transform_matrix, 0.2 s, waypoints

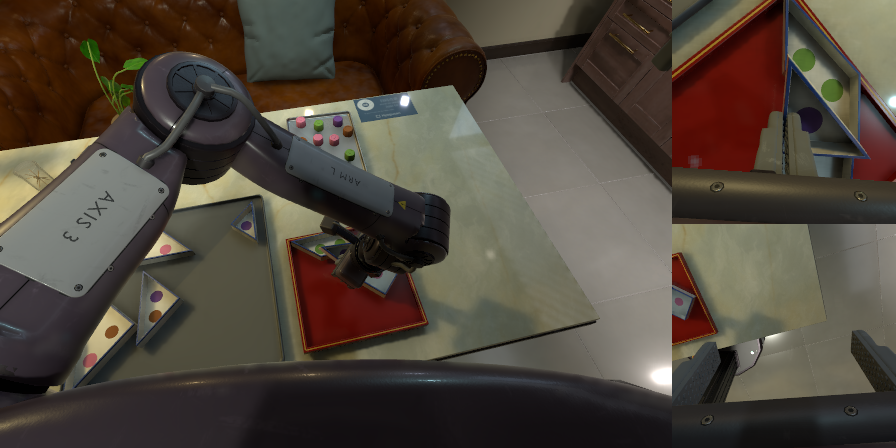R 457 -439 484, 0 0 -100, 0 -100 0, 110. L 403 -24 79, 31 32 -90, 83 -56 9, 2. Base. Camera 124 -5 695, 51 -1 -86, -2 -100 0
right matrix: 1.000 0.002 0.005 0.457 0.002 -1.000 -0.002 -0.439 0.005 0.002 -1.000 0.484; gripper: 0.110
left matrix: 0.472 0.826 0.307 0.403 0.768 -0.557 0.318 -0.024 0.433 0.085 -0.897 0.079; gripper: 0.002
base: 0.000 0.000 0.000

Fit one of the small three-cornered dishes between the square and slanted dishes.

right matrix: 1.000 0.002 0.005 0.457 0.002 -1.000 -0.001 -0.438 0.005 0.001 -1.000 0.484
left matrix: 0.482 0.828 0.285 0.398 0.776 -0.555 0.300 -0.020 0.407 0.077 -0.910 0.079; gripper: 0.000
